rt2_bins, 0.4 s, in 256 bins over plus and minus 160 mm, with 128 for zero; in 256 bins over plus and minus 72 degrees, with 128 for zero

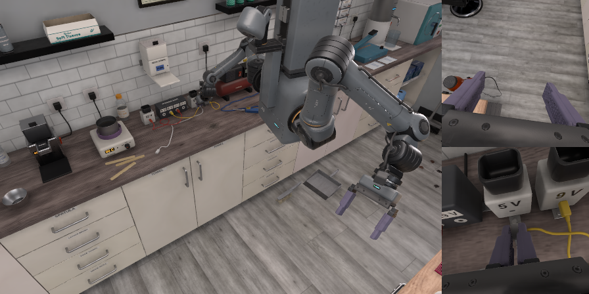R 240 -668 45, 17 -62 -77, -97 -26 0, 12. L 121 582 387, 62 27 -74, 26 -96 -14, 94. Base. Camera 601 893 1047, -23 -72 -65, -95 32 -2

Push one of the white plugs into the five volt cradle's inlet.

0 129 126 128 128 128 128 255 128 128 128 128 128 128 0 128 128 128
